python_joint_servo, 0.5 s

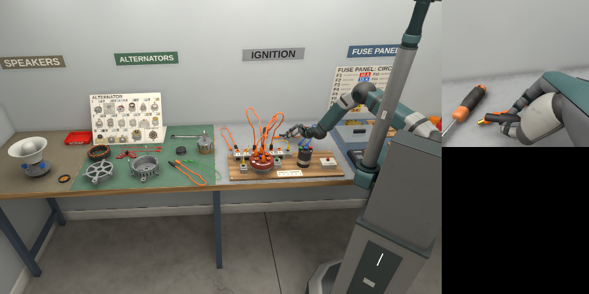R joints -72 68 86 -35 62, 247 696 898, -33 69 -64, 89 46 4, 4, tips 16 33 124, 16 59 125, 7 44 64. Torso joints 745. Base. Camera -1138 6 1895, 61 54 -58, 65 -76 -2
arm.servo_j([-1.257, 1.193, 1.500, -0.613, 1.078])
arm.gripper.move(0.004)
arm.move_thumb(0.016, 0.033, 0.124)
arm.move_index(0.016, 0.059, 0.125)
arm.move_middle(0.007, 0.044, 0.064)
torso.move(0.745)
base.move(0.000, 0.000, 0.000)

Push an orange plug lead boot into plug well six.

arm.servo_j([-1.281, 0.999, 1.672, -0.618, 0.535])
arm.gripper.move(0.000)
arm.move_thumb(0.017, 0.048, 0.119)
arm.move_index(0.018, 0.043, 0.119)
arm.move_middle(0.007, 0.045, 0.063)
